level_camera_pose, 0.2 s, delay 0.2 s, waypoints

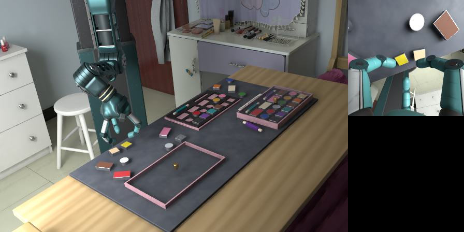R -246 679 1140, 1 100 1, -99 1 12, 48, tips 0 -33 137, 28 16 137, -28 16 136. Base. Camera 730, -5 47 88, 100 10 0
R439670535501600501401501512048t500500500i500500500m500500500 B500500500

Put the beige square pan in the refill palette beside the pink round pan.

R432673528501600500402501522047
